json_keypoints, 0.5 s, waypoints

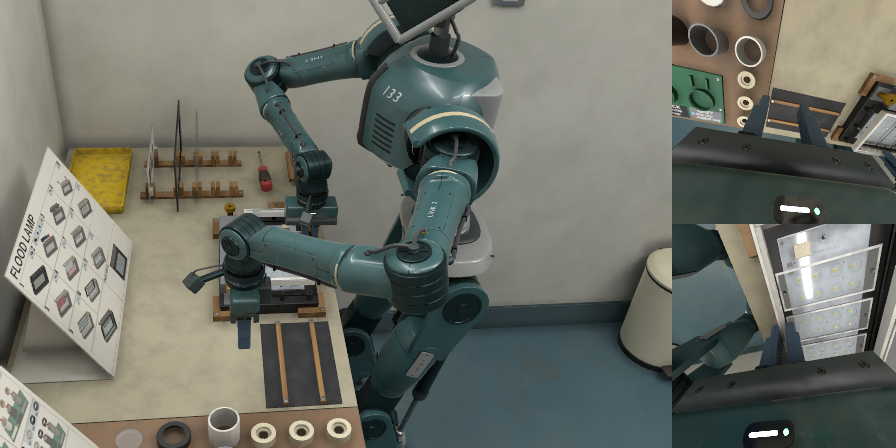R 248 -34 74, 1 1 -100, 100 -1 1, 7. L 403 336 179, 1 0 -100, 0 -100 0, 40. Base. Camera 428 1299 1124, -14 -79 -59, -99 13 7
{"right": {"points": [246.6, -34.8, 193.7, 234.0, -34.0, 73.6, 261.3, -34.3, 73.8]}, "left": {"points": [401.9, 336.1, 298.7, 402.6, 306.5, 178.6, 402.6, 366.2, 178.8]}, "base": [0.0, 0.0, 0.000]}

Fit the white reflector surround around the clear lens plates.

{"right": {"points": [243.8, -34.0, 173.6, 238.3, -34.9, 53.3, 258.3, -35.0, 54.0]}, "left": {"points": [401.9, 336.2, 298.7, 402.7, 306.6, 178.6, 402.6, 366.3, 178.7]}}
